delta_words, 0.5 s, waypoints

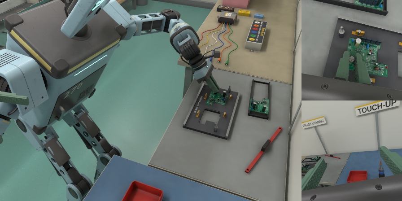R -297 417 469, 99 7 -12, -12 1 -99, 110. L 286 737 1026, 59 77 -25, -39 0 -92, 11. Camera 1624, 0 62 79, 100 -1 0

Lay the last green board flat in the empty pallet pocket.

R right 0 L away 1 tipaway 0 open 21
